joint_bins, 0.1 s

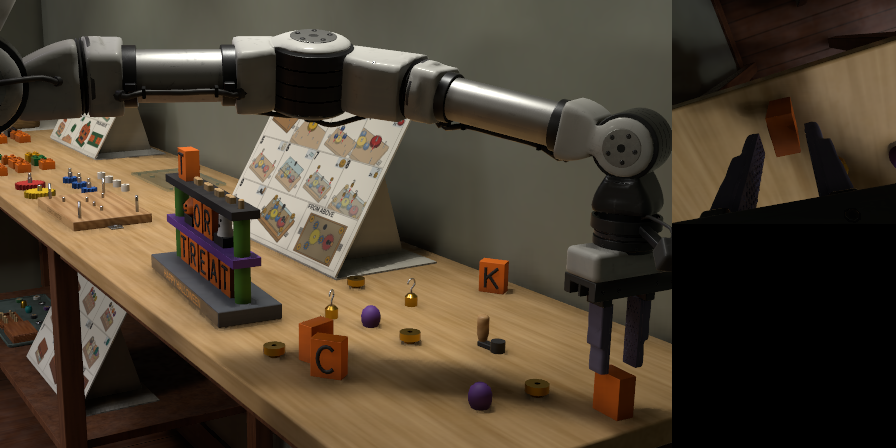R joints 13 92 103 52 80 81 -150, 770 -422 62, 0 0 -100, -100 8 0, 35. Torso joints 654. Base. Camera 16 -1101 434, 51 83 -23, 86 -52 0

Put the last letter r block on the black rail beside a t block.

129 126 129 127 129 126 128 81 128 128 128 128
